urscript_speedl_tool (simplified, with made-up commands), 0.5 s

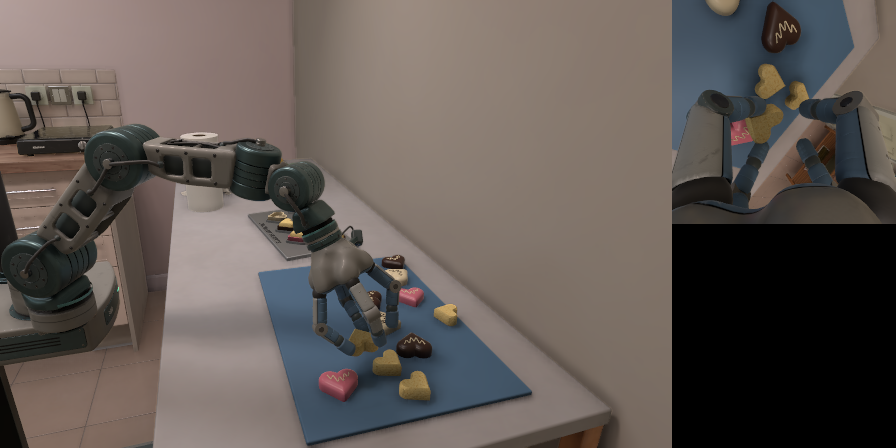R 60 413 604, 45 86 -22, 24 -36 -90, 59, tips 0 -42 157, 38 0 156, 0 37 156, -42 0 158. Base. Camera 517, 0 35 94, 100 -1 0

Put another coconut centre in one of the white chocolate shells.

speedl(in_tool([0.079, -0.254, -0.074, 0.25, 0.24, -0.58]), a=5)
rq_move(184)
set_thumb([0.000, -0.002, -0.001])
set_index([-0.002, 0.000, 0.000])
set_middle([0.000, -0.002, 0.000])
set_ring([0.004, 0.000, -0.002])
set_base([0.000, 0.000, 0.000])
